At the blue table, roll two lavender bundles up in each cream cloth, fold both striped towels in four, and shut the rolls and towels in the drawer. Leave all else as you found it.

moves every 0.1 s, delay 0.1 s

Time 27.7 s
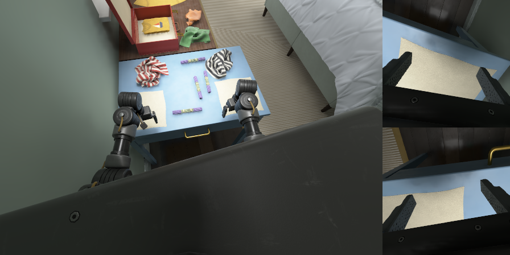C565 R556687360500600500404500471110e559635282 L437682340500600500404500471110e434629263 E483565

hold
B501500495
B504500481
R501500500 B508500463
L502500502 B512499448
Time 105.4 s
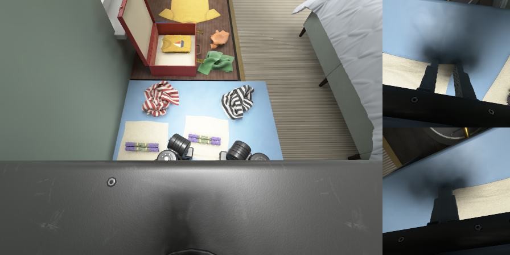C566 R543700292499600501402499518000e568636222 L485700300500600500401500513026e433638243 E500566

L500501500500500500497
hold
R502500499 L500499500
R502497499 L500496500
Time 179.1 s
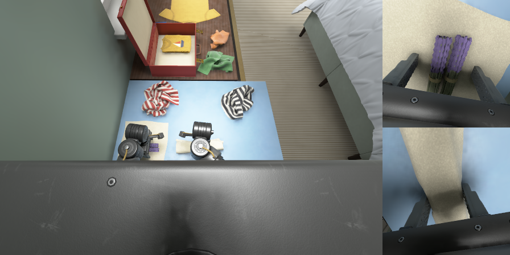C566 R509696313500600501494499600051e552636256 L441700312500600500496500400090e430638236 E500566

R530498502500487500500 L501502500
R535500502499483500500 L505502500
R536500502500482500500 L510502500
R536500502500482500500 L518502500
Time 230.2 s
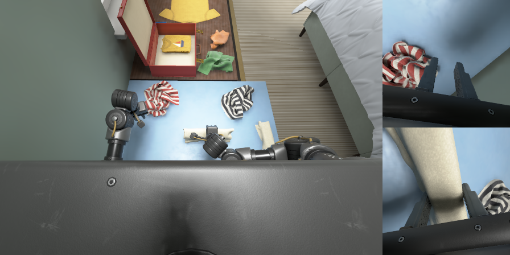C566 R520684328500582557501443582051e589623285 L433673343494598516406500467028e428636259 E500566

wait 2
R502503496
R505507493
R507510491
R506510490
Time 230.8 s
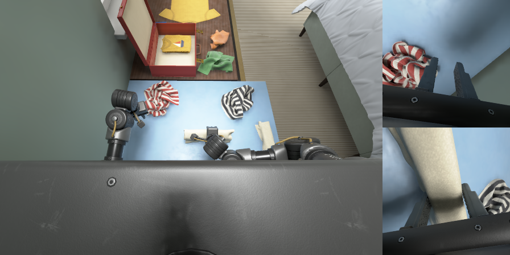C566 R521686327500582557500443582051e590623284 L433673343494598516406500467028e428636259 E500566

R505509490
R503508490499500500500e502500498
R503507489
R503507490499500500500
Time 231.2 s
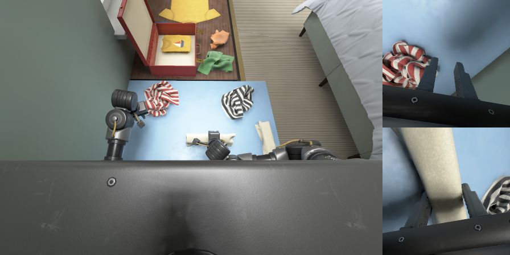C566 R523690322500582557501443582050e591624282 L433673343494598516406500467028e428636259 E500566

R504507489499500500500
R504507489498500500500
R503507489
R502507490498500500500
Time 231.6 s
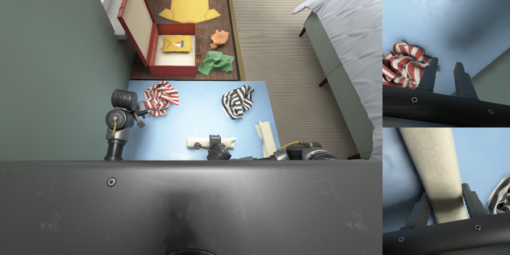C566 R524692318500583556500444583050e592625280 L433673343494598516406500467028e428636259 E500566

R501506491494500500500
R501505494489500500500
R501504496487500500500
R503504496486500500500
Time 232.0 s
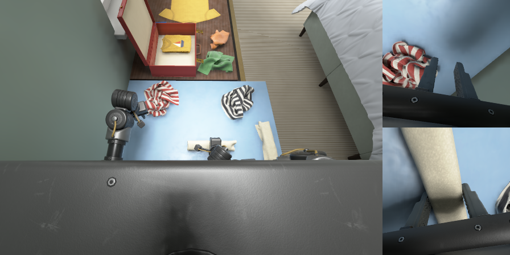C566 R525695315500589546500454589050e594629267 L433673343494598516406500467028e428636259 E500566

R503503497486500500500
R503503498486500500500
R503504499485500500500
R504506500482500500500
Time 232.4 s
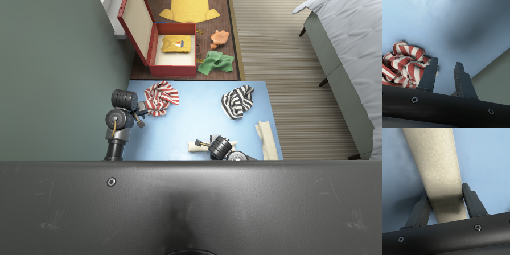C566 R525697313500595530500470595050e587634251 L433673343494598516406500467028e428636259 E500566

R505507500481501500500
R505505499482501500500
R503503500488500500500
hold
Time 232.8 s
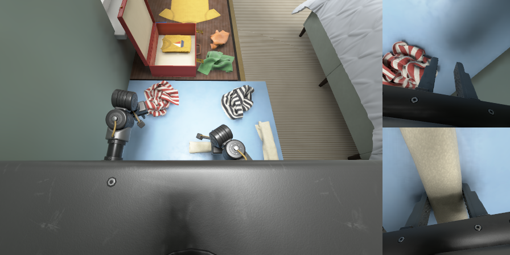C566 R527699313500600504501496600050e564638242 L433673343494598517406500467028e428636259 E500566

R501500501
hold
hold
hold
